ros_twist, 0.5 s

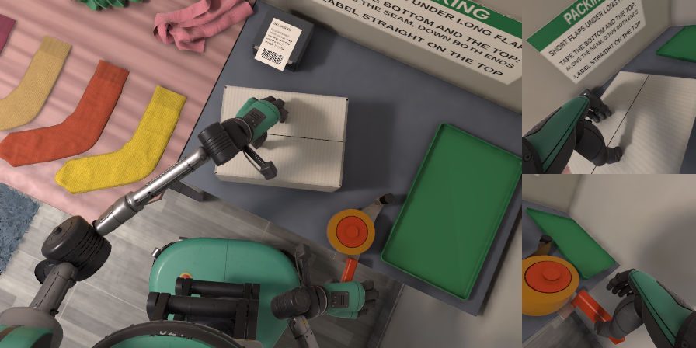R 163 -336 71, 7 -23 -97, 1 -97 23, 61, tips 15 9 124, 21 85 125, 4 84 125, -12 85 122, -28 87 109. L 492 -125 150, -4 -11 -99, -84 55 -3, 60, tips 13 -10 124, 21 -84 126, 4 -85 125, -12 -85 122, -27 -84 111. Base. Camera 269 -131 1199, 12 2 -99, 8 -100 -1

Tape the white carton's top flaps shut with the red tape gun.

right_twist: {linear: {x: 0.000, y: -0.002, z: -0.133}, angular: {x: 0.01, y: 0.00, z: 0.00}}
right_gripper: {position: 0.061}
right_thumb: {thumb_x: 0.000, thumb_y: 0.000, thumb_z: 0.000}
right_index: {index_x: 0.000, index_y: 0.000, index_z: 0.000}
right_middle: {middle_x: 0.000, middle_y: 0.000, middle_z: 0.000}
right_ring: {ring_x: 0.000, ring_y: 0.000, ring_z: 0.000}
right_little: {little_x: 0.000, little_y: 0.000, little_z: 0.000}
left_twist: {linear: {x: 0.000, y: 0.000, z: 0.000}, angular: {x: 0.00, y: 0.00, z: 0.00}}
left_gripper: {position: 0.058}
left_thumb: {thumb_x: 0.004, thumb_y: 0.002, thumb_z: 0.002}
left_index: {index_x: 0.000, index_y: 0.000, index_z: 0.000}
left_middle: {middle_x: 0.000, middle_y: 0.000, middle_z: 0.000}
left_ring: {ring_x: 0.000, ring_y: 0.000, ring_z: 0.000}
left_little: {little_x: 0.000, little_y: 0.000, little_z: 0.000}
cmd_vel: {linear: {x: 0.000, y: 0.000}, angular: {z: 0.000}}
